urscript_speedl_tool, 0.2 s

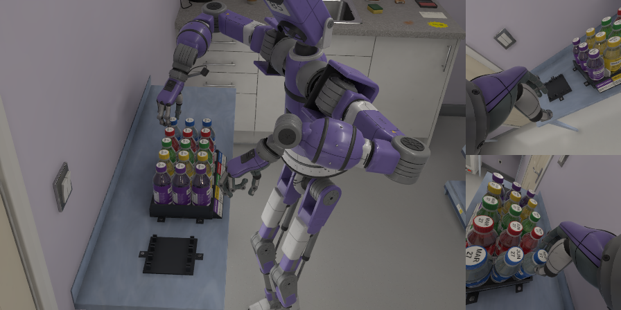R -184 909 1486, -1 100 -2, -53 -2 -85, 39, tips 15 20 124, 24 74 126, 6 74 125, -10 40 63. L 41 838 1024, 0 100 0, 100 0 5, 39, tips 15 -20 124, 24 -74 125, 6 -74 125, -10 -40 66. Base. Camera 1082, 1 58 82, 100 -3 0

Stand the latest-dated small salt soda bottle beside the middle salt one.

speedl(in_tool([0.000, 0.000, -0.006, 0.00, 0.00, 0.00]), a=5) # right
rq_move(151) # right
set_thumb([0.000, 0.000, 0.000]) # right
set_index([0.000, 0.000, 0.000]) # right
set_middle([0.000, 0.000, 0.000]) # right
set_ring([0.000, 0.001, 0.005]) # right
speedl(in_tool([0.000, 0.000, 0.000, 0.00, 0.00, 0.00]), a=5) # left
rq_move(149) # left
set_thumb([0.000, 0.000, 0.000]) # left
set_index([0.000, 0.000, 0.000]) # left
set_middle([0.000, 0.000, 0.000]) # left
set_ring([0.000, 0.000, 0.000]) # left
set_base([0.000, 0.000, 0.00])
